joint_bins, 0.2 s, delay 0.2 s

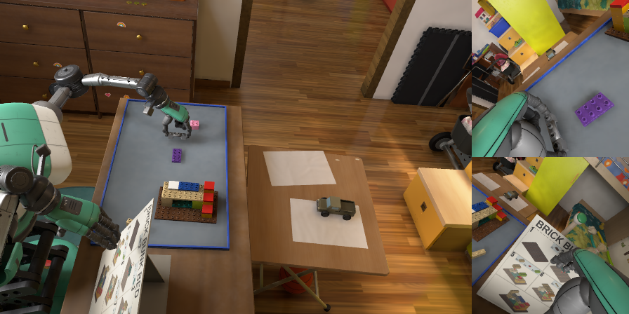R joints 159 62 -68 119 -75 112 -120, 423 -206 1032, 0 0 -100, 100 0 0, 96, tips 15 -12 123, 21 106 124, 4 106 125, -13 107 122, -28 104 102. L joints 121 86 -74 114 81 -75 27, 580 369 821, -1 1 -100, -100 3 1, 38, tips 15 -10 124, 15 -83 125, 6 -43 64, -9 -41 58, -21 -40 52. Torso joints 27. Base. Camera 648 -717 1821, 10 70 -71, 99 -3 11

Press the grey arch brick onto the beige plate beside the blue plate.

128 128 128 128 128 128 128 255 128 128 128 128 128 128 128 128 128 128 128 128 128 128 128 145 109 119 131 125 117 148 63 128 128 128 128 128 128 128 128 128 128 128 128 128 127 127 128 128 128 128
